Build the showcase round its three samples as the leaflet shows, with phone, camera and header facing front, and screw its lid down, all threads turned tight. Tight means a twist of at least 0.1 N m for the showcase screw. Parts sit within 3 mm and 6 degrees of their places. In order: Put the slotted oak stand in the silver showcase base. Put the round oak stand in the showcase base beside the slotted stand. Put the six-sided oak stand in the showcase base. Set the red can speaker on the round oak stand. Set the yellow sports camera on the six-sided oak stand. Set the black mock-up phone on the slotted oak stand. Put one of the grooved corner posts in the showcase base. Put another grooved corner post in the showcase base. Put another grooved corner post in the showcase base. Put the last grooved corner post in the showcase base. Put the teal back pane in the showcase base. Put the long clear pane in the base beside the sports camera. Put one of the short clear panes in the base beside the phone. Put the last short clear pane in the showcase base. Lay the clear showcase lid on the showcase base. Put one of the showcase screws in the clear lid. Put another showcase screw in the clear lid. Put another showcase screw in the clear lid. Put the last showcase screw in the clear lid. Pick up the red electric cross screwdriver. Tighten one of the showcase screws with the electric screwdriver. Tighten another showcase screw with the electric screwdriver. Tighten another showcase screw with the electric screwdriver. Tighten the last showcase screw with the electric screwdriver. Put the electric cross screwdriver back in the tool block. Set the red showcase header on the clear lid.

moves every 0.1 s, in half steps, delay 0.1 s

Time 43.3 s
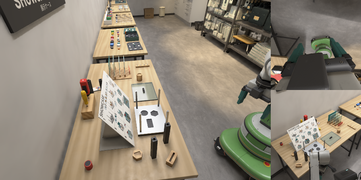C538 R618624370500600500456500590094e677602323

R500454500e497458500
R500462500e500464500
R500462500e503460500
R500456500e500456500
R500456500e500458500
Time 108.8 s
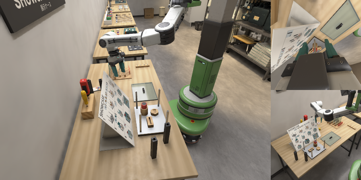C538 R465635474518597486560501580059e533564452

R431514575494510492500
R438536567493512490500e408512567
R450564551491512491500e422522566
R465584533491512491500e440534563
R483600517493510493500
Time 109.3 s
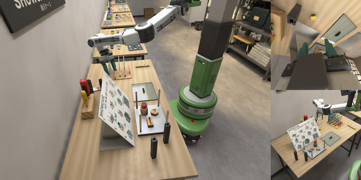C538 R449645491525594477567500574059e508567468

R493604507494510495500
R498602501494508495500
R499594498495508496500
R500572497496506498500
R500546497497504500500
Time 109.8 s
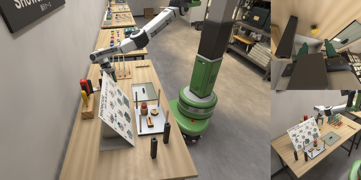C538 R448671492528591470573500568059e501581482

R500524500
R500510500
R500502500500500500500
hold
hold
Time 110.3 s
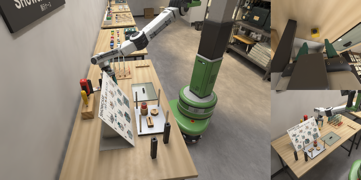C538 R448676492528591469574500568059e500585485

hold
R501514502
R501532502500502500500e491512519
R502544503
R500542500
R501538502500500500500
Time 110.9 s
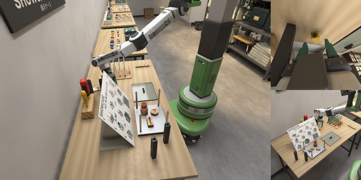C538 R448682492528591469574500567059e499587489

R500530500
R500516500
R500506500
hold
R501498502500500500460
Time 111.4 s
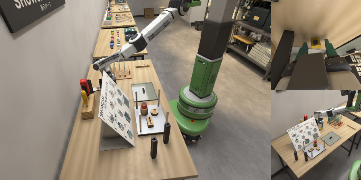C538 R448688492528591469574500567059e499590493

R500498500500500500460
R500498500500500500460
hold
R500500500500500500460
R500500500500500500460
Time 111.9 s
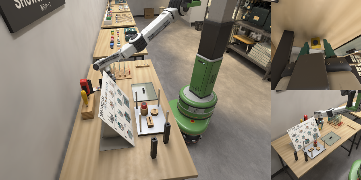C538 R448688493528591469574500567046e499590493

R501500502500500500462
hold
hold
hold
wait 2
R501480502
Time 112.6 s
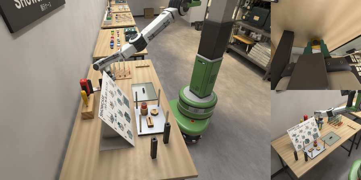C538 R448688493528591469574500567031e499591493

R502458503
R506436508
R511420515e507456455
R508402511e504446455
R505390504e505442456
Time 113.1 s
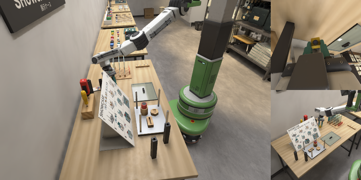C538 R449673495528591468574501567031e501584485

R506388498500494497500e508444460
R510392493499486498500e509448464
R516412488500476500500e514458465
R524436485500468500500
R529458482502462499500
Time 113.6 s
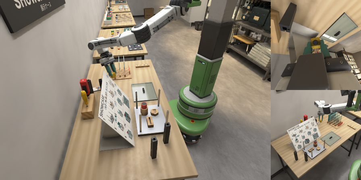C538 R452647493531591472565501576031e503570474

R529472482502460499500
R529486482499460498500
R529492482499462498500e520494480
R529496482500462500500e522486476
R528496480500460500500e525492477
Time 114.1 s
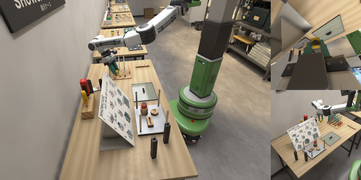C538 R460642488540590485535500594031e510569467

R527498483500460500500
R527498483500460500500
R527500483500462500500
R526498481500462500500
R527498483502462499500
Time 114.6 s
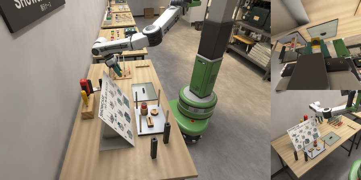C538 R467641483542591500499500600031e518570461

R527498483502460499500
R524498482500460500500
R524498482500462500500e540504481
R524498482500462500500
R526498481500460500500
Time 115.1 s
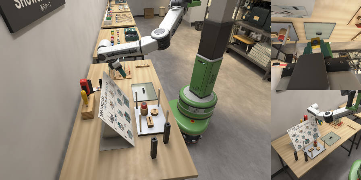C538 R473641479540590516463500593031e529573456

R524498482500460500500
R524498482500462500500
R523498481500462500500
R523498481500460500500
R523498481500460500500
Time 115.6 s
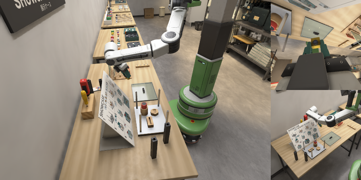C538 R480641473531591529432500574031e542576452

R523498481500462500500e550506491
R523498481500462500500
R523498481500460500500
R523498481500460500500
R522498479500462500500
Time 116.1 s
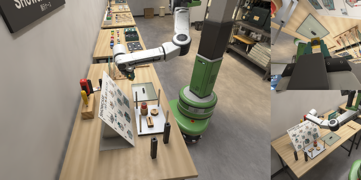C538 R486640468519591538410500544031e556580450

R522498479500462500500
R524498478500460500500e553510501
R524498478500460500500e553506501
R522498479500462500500
R522498479500462500500
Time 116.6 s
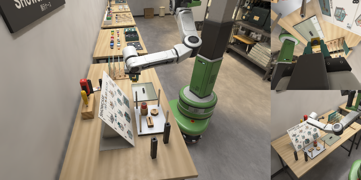C538 R492640462504591542400500509031e570582450

R522498479500460500500
R524498478500460500500
R522498476500462500500
R522498476500462500500
R521498478500460500500
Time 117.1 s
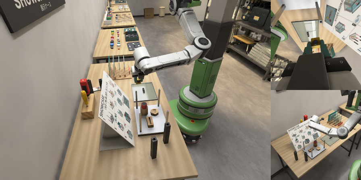C538 R498640456489591541404500474031e583586453

R522498476500460500500
R524498475500462500500
R522498476500462500500
R522498476500462500500
R523498474500460500500
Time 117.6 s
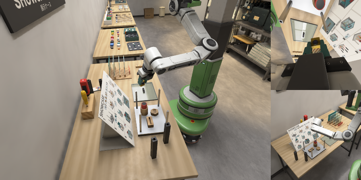C538 R503639450475591534419500441031e594590458

R524498475500460500500
R522498476500462500500
R524498475500462500500
R524500475500460500500
R524502475500460500500e534508523
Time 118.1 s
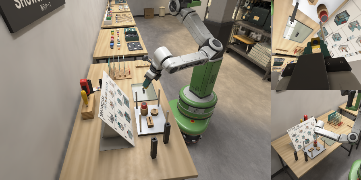C538 R510639443465591523446500416031e604593464

R523504474500462500500e531506522
R524506472500462500500e529508523
R526512474500460500500
R526520474500460500500
R526534474500462500500
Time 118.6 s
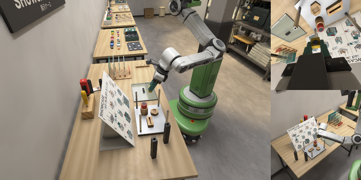C538 R516641436458590509480500402031e612596470

R524548475499464498500
R522570479499468498500e509534536
R519588481500472500500e501538539
R512600489500484500500e491542536
R505598496498494501500e484538529
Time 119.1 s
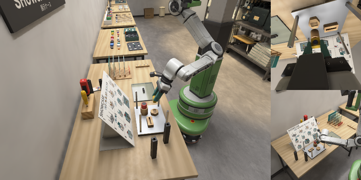C538 R522659430458591497509501400031e614604479

R500578500
R500550500
R500526500
R501510502
R502502499
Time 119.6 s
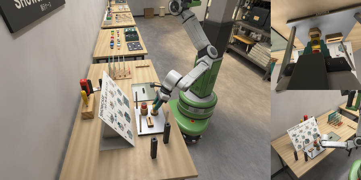C538 R522674430457590496510500400031e611611484

hold
hold
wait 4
R501502502502498499500
R502506503
R501510504
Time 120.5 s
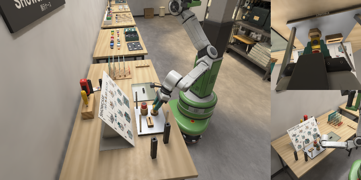C538 R522675430458591496510500401031e611611484

R500510503
R500510500
R500510500
R501512502
R501512502
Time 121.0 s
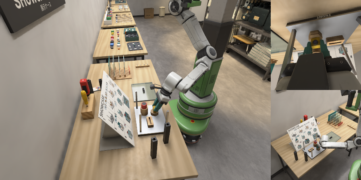C538 R522678430458591496511500401031e610612485

R500510500
hold
hold
R500500500
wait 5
R500500500500500500513
hold
hold
hold
hold
